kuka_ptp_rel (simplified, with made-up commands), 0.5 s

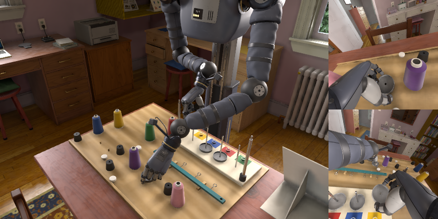R joints -15 0 -62 106 -50 -78 93, 282 87 149, 16 31 -94, 89 -45 0, 35, tips 16 12 124, 15 80 125, 6 45 63, -10 43 56, -22 42 50. L joints 21 14 -47 64 -2 -36 72, 561 78 26, 8 -33 -94, -97 -23 0, 42, tips 15 -8 124, 15 -86 126, 6 -44 74, -10 -41 66, -21 -39 60. Torso joints 874. Base. Camera 1048 582 746, -65 -56 -52, -65 76 -1

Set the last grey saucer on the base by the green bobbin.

R: PTP_REL {A1 2.04, A2 0.52, A3 0.83, A4 -14.54, A5 -1.03, A6 9.41, A7 10.87}
R: GRIP(20.1)
L: PTP_REL {A1 0.01, A2 0.05, A3 -0.01, A4 0.08, A5 0.07, A6 -0.05, A7 -0.03}
L: GRIP(33.7)
L: SET_thumb({thumb_x 0.0, thumb_y -2.7, thumb_z 0.0})
L: SET_index({index_x 0.0, index_y 4.7, index_z -0.5})
